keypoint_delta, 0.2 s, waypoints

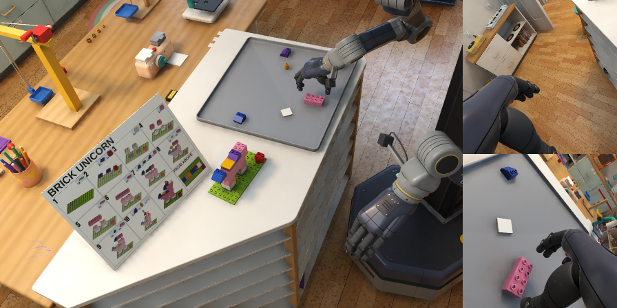R 130 1070 1105, 7 98 16, -91 0 42, 74, tips 15 2 124, 24 91 125, 7 91 125, -10 40 66, -22 39 59. L 181 903 474, 0 100 0, 87 0 50, 96, tips 15 12 123, 21 -106 124, 4 -106 125, -13 -107 122, -28 -104 102. Base. Camera 1139, -11 78 62, 99 14 0

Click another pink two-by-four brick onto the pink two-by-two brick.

R501501500504500499496500502t500500500i500500500m500501500r500500500l500500500 L500500500500500500500500500 B500500500
